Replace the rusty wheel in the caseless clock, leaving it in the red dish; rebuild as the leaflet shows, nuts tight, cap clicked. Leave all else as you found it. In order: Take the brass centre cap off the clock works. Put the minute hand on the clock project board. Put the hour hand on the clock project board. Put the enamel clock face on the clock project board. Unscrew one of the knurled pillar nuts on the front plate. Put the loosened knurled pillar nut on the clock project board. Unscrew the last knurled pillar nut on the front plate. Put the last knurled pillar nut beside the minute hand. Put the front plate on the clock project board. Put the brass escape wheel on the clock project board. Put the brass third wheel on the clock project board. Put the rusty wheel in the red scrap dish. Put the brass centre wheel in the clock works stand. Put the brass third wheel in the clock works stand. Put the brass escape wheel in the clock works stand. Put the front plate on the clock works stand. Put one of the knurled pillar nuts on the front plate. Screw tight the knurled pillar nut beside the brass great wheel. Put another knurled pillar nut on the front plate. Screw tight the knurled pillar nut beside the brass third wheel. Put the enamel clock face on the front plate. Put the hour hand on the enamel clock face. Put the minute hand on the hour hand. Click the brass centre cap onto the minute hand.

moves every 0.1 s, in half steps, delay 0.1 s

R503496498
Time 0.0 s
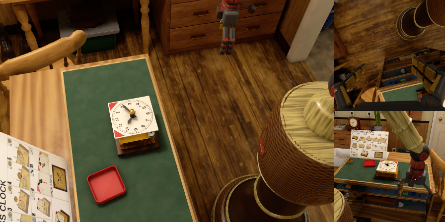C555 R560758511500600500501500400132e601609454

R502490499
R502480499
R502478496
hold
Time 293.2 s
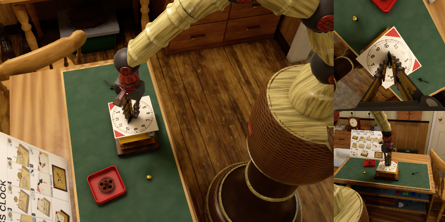C555 R471774432500600500407500537016e547629430

R503498501
hold
hold
hold
R501474502
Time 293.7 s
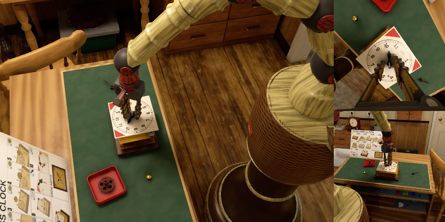C555 R471774432499600500407499537030e547629430

R502452506498498501500
R494442521498490501500
R486452540500478500500
R470476568500464500500
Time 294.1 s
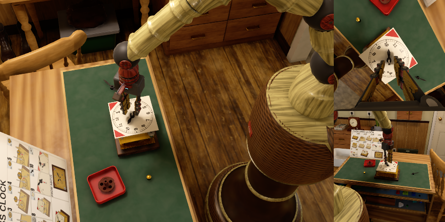C555 R471767434499600499406499534030e550625431

R461502586499454498500
R457522595499448498500
R456532594500446500500
R463542589501446502500
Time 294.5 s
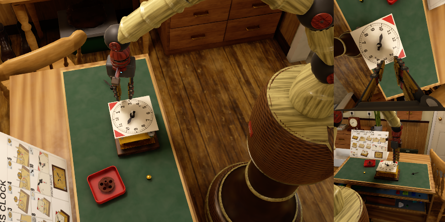C555 R463766450500600499400500503030e545630439

R465546585502446503500
R466554580502446503500
R466560575502446503500
R466566573501446502500
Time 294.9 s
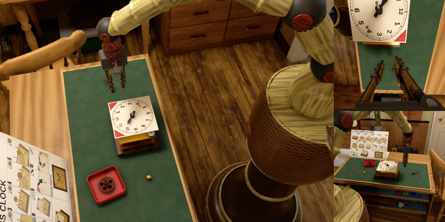C555 R454777469500600499407500464030e537643449

R469566569501448502500
R478554553502462503500
R487540530502476503500
R494518513502488503500
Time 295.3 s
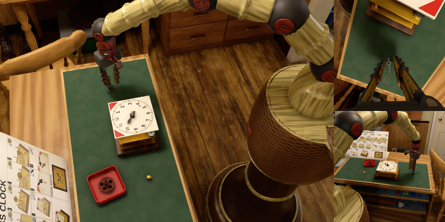C555 R447791483501600499425499434030e530659458

hold
hold
hold
hold
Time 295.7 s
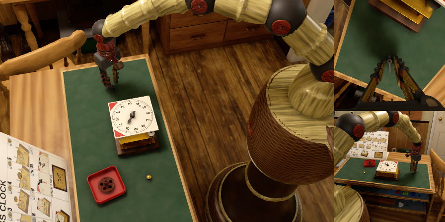C555 R447794485499600499429499430030e530662459

hold
R501496494
hold
hold
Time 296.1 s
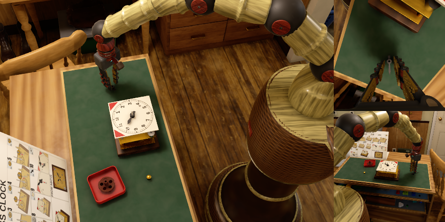C555 R446794484499600499428499430030e530662459

hold
R502512499
R501524502500502500482
R501526502
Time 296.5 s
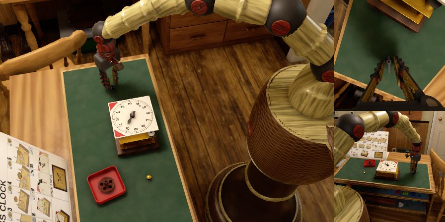C555 R446796484499600499428499430030e529663459

R500512500
R503504498
hold
hold
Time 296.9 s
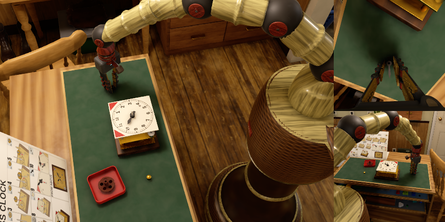C555 R446799485499600499428499431023e528666459

hold
hold
hold
R504474492500500500495
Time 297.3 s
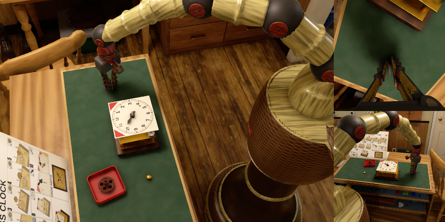C555 R446799485499600499428499431016e528666459

R511450483
R520426465
R528416448
R531410439
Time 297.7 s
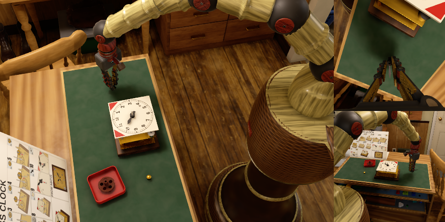C555 R449789480499600500428499431015e531657457

R532412436
R534422432
R537434425
R541446417
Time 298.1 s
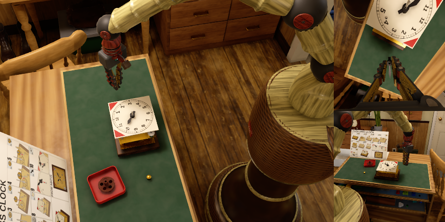C555 R455772466499600500428499431015e539640449

R544454411
R546466407
R548474406499498498500
R546484407
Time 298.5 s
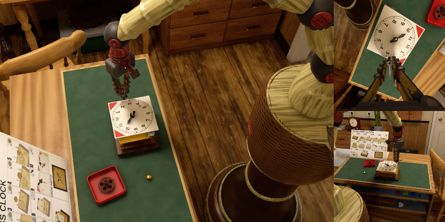C555 R464763448499600500428499431015e547628439

R543492416
R528502445
R514510474
R506512494
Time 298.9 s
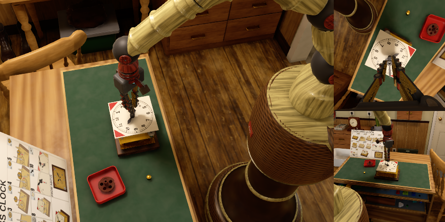C555 R471763433499600500428499430015e552623430

R501508502
R502502503
hold
hold
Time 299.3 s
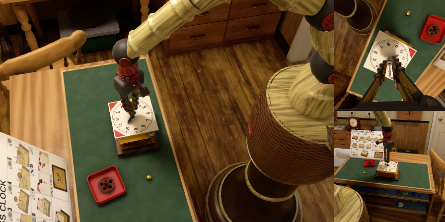C555 R471765432500600499428499430015e551624430

hold
hold
hold
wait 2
R502496503
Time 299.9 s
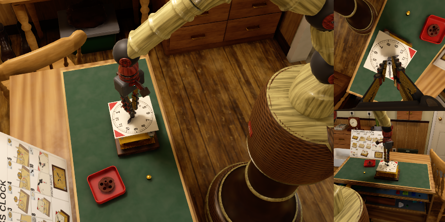C555 R471765432500600499428499430015e551624430

R503496505
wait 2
R503496501
hold
R503498501
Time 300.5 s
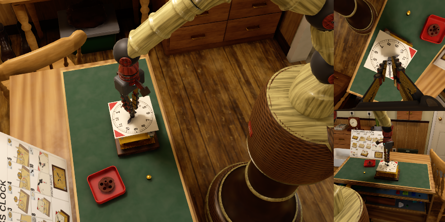C555 R472765433500600499428499430015e551624430

R501502502
R501504502500498500500
R501506502
R501508502
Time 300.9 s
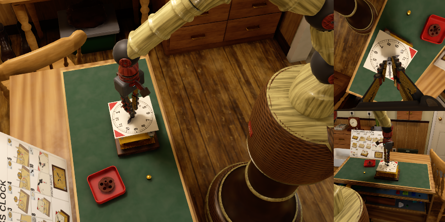C555 R471766433500600499429499430015e550624430

R503510501
R503508501
R503508501
R503508501
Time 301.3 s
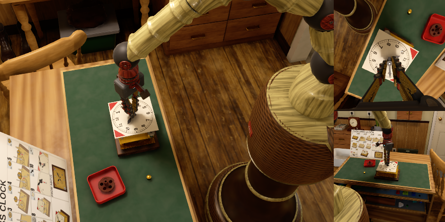C555 R471768433500600499429499430015e549626430

R503508501
R501508502
R501506502
R503502501
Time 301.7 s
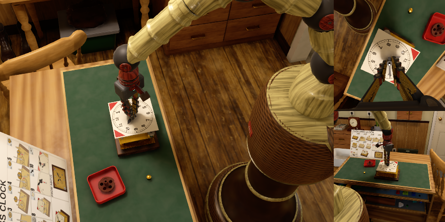C555 R471771433500600499429499430015e548627430

hold
R504498502
hold
hold
hold
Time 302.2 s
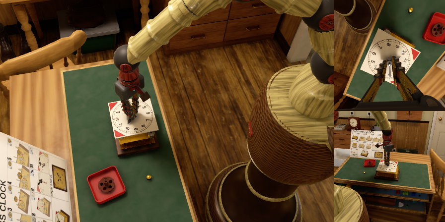C555 R471771433500600499429499430015e548627430

R503498501500500500515
hold
hold
hold
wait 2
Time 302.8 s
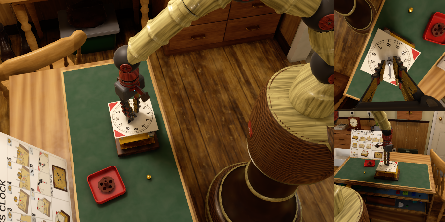C555 R471772433500600500429499430028e548628430

hold
hold
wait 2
R503474498
R506454491
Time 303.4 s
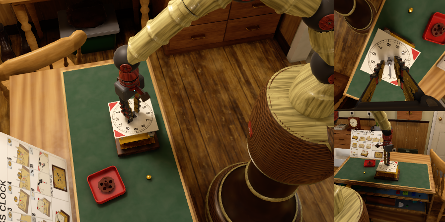C555 R472771432500600499429499430030e548627430

R515454464
R526474435
R531498412
R531518402
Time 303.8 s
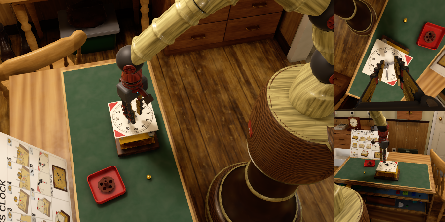C555 R475764423499600500429499429030e553622426

R533538401
R531546405
R531556412
R530562418
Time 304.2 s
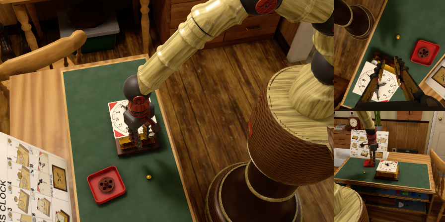C555 R481773402500600500429500429030e553624416

R529570421
R524568424
R520560443
R513546465
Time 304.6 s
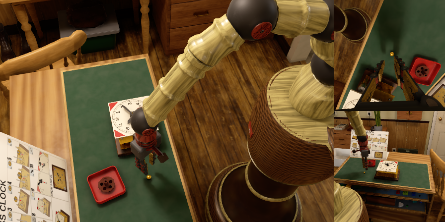C555 R486788385500600500429500429030e549632405

R507522486
R503504498
hold
R502496503
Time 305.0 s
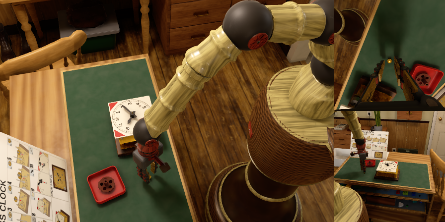C555 R488792381500600500429500430030e547637401

R501500502
R501514502
R501528502500500500470
R503528501
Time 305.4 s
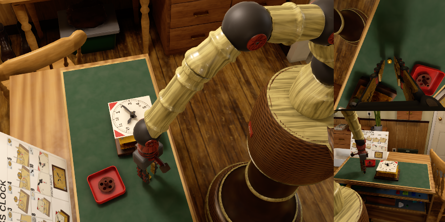C555 R488795381500600499429499430030e546638401

R503518501
hold
R504498502
hold
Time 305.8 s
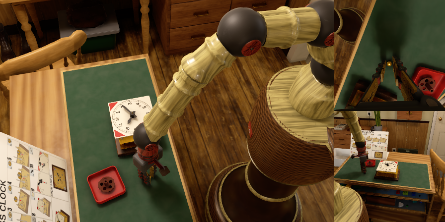C555 R488799381500600500429500430018e545641400

hold
hold
hold
R498474511
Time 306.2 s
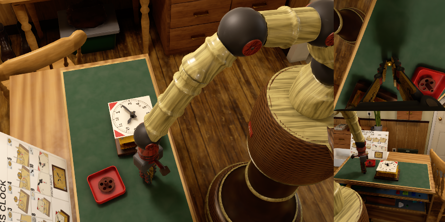C555 R488799381500600499429499430014e545641400

R495450522
R489428545
R485420568
R478414579
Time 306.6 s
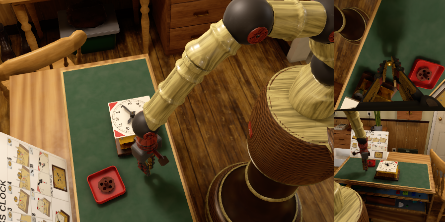C555 R486788388499600499429499430013e547635404

R478418582
R476426583
R474432587
R474442594
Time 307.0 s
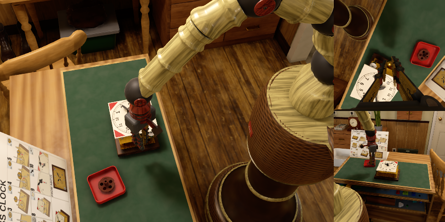C555 R480772405499600499429499430013e552625415

R472450600
R472460603
R473472597
R481490570
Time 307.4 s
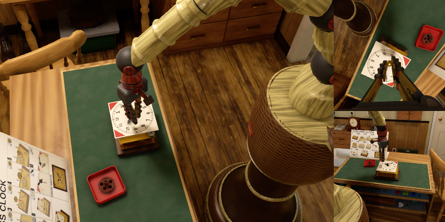C555 R474763425500600499429499430013e553622426

R489502538
R499510513
R503508501501500502500
hold
